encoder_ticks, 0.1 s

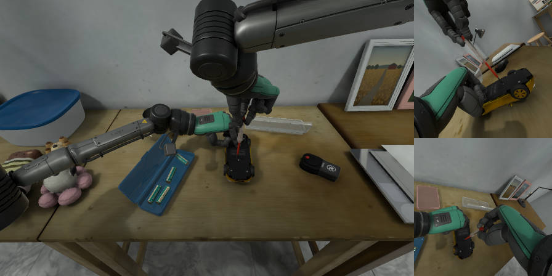R joints 141 19 -110 105 80 -93 119, 549 -38 180, 10 -2 -99, 79 -60 9, 2, tips 15 39 124, 24 57 126, 6 54 125, -10 43 56, -22 41 52. L joints 83 34 -76 79 -40 39 102, 607 -37 50, 11 -59 -80, -11 80 -60, 0, tips 21 -44 80, 17 -51 125, 6 -44 74, -10 -40 66, -22 -39 60. Torso joints 121. Base. Head 5 25. Camera 223 8 417, 74 7 -67, 8 -100 -2
3654,2263,793,3243,2962,995,3400,2,15,39,124,24,57,126,6,54,125,-10,43,56,-22,41,52,2988,2440,1183,2945,1588,2497,3213,0,21,-44,80,17,-51,125,6,-44,74,-10,-40,66,-22,-39,60,121,0,0,2048,2101,2328

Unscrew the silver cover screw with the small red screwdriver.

3630,2168,790,3117,3042,874,3536,0,16,48,121,22,48,123,6,53,124,-11,43,56,-22,41,51,2986,2437,1182,2941,1588,2498,3210,0,21,-44,81,16,-53,125,6,-44,74,-10,-40,66,-22,-39,60,121,0,0,2048,2099,2328
